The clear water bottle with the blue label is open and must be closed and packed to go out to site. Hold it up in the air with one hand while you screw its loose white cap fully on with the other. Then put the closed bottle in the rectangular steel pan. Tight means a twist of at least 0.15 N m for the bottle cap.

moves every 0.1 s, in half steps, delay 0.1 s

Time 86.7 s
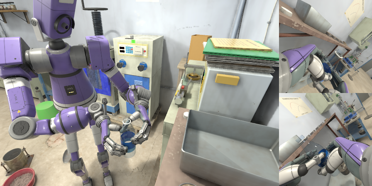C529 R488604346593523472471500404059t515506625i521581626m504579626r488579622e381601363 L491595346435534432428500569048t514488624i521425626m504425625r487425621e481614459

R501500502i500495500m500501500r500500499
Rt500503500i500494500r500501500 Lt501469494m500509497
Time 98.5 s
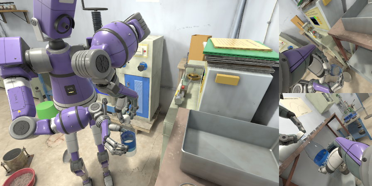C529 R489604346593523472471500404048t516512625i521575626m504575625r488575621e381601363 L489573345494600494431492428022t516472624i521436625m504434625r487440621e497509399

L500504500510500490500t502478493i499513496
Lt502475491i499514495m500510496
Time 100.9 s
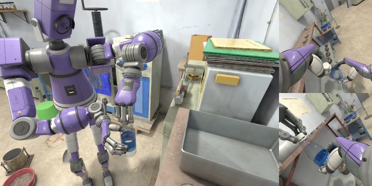C529 R489604346593523472471500404048t515512625i521574626m504575625r488575621e381601363 L488574347501600500529500596022t516472624i521436625m505435625r487440621e521525439

L504502502500586500500e497510462
L501502502500586500500
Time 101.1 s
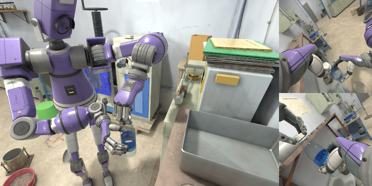C529 R489604346593523472471500404048t515512625i521574626m504575625r488575621e381601363 L488574347501600500558500581022t516472624i521436625m505435625r487440621e522528437

L501502502501588502500
Ri500481495r500497500 L503506500503586500500
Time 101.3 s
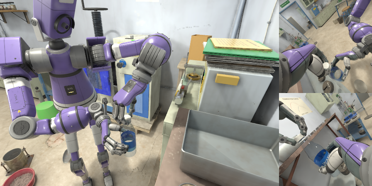C529 R489604346593522472471500404048t515512625i521574626m504575625r488575621e381601363 L489574347500600500582500558022t516472624i521436625m505435625r487440621e521529433

L503502500500586500500e479504424
L502502499500588500500
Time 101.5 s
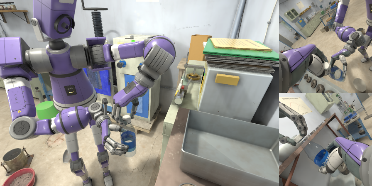C529 R489604346593523472471500404048t515512625i521574626m504575625r488576621e381601363 L489575347500600500596500528022t516472624i521436625m505435625r487440621e520530425

L502502499502586499500e465496417
L502502499502576499500
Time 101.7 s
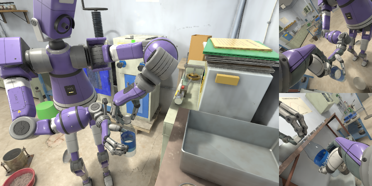C529 R489604346593523472471500404048t515512625i521574626m504575625r488576622e381601363 L489575347499600499600501496022t516472624i521436625m505435625r487440621e517531417

L502502499500564497500
L500502500500554497500e472492454
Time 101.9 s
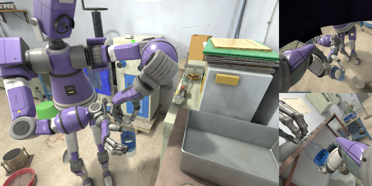C529 R489604346593523472471500404048t515512625i521574626m504575625r488576622e381601363 L489575347499600499595501469022t516472624i521436625m505435625r487440621e513530410

L500500500502544496500t499475491m500511495
L502500499502536496500
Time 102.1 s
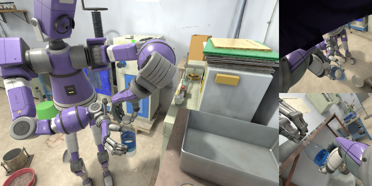C529 R489604346593523472471500404048t515512625i521574626m504575625r488576622e381601363 L489575347499600499588501452022t518472624i521436625m504435625r487440621e510530405

R500498500 L502500499502530499500
L500502500500518500500
